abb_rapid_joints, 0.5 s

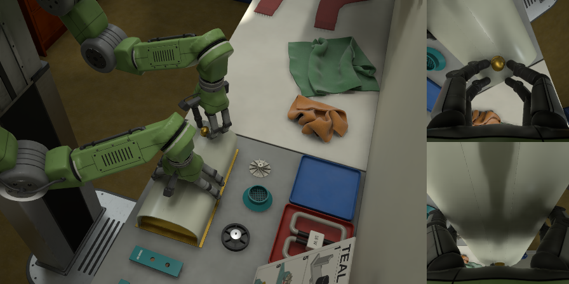R joints -31 -19 35 89 53 -121 -106, 364 30 825, 0 24 -97, -100 -1 0, 126, tips 18 -85 139, 18 84 139, -18 82 141, -18 -83 140. L joints -4 -32 52 95 117 152 85, 371 175 885, 0 0 -100, -81 59 0, 28, tips 19 22 147, 18 -22 147, -18 -22 147, -18 22 147. Torso joints 748. Base. Camera 612 -515 1704, -20 60 -77, 94 34 2
T_ROB_R: MoveAbsJ [-30.7,-19.4,35.5,89.2,53.4,-121.2,-106.0], vmax, fine, tool0;
T_ROB_R: g_MoveTo 126.1;
T_ROB_R: Set_thumb [18.1,-85.4,138.9];
T_ROB_R: Set_index [18.4,83.7,139.2];
T_ROB_R: Set_middle [-18.4,82.3,141.0];
T_ROB_R: Set_ring [-18.4,-83.2,140.4];
T_ROB_L: MoveAbsJ [-4.2,-32.5,51.6,95.0,117.0,151.7,84.9], vmax, fine, tool0;
T_ROB_L: g_MoveTo 28.0;
T_ROB_L: Set_thumb [18.7,22.1,147.0];
T_ROB_L: Set_index [18.4,-21.9,146.8];
T_ROB_L: Set_middle [-18.4,-21.5,146.7];
T_ROB_L: Set_ring [-18.4,21.8,146.7];
Set_torso [748.2];
Set_base [0.0,0.0,0.0];

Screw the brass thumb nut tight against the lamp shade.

T_ROB_R: MoveAbsJ [-30.7,-19.3,35.3,89.1,53.3,-121.0,-106.1], vmax, fine, tool0;
T_ROB_R: Set_thumb [17.7,-59.2,147.7];
T_ROB_R: Set_index [19.4,36.9,149.2];
T_ROB_R: Set_middle [-17.4,13.4,145.9];
T_ROB_R: Set_ring [-18.4,-7.2,143.5];
T_ROB_L: MoveAbsJ [-3.9,-34.3,48.2,101.2,115.5,153.6,146.4], vmax, fine, tool0;
T_ROB_L: Set_thumb [18.7,22.0,146.9];
T_ROB_L: Set_index [18.4,-21.3,146.8];
T_ROB_L: Set_middle [-18.4,-21.4,146.7];
T_ROB_L: Set_ring [-18.4,21.5,146.8];
Set_base [-0.1,0.2,0.0];
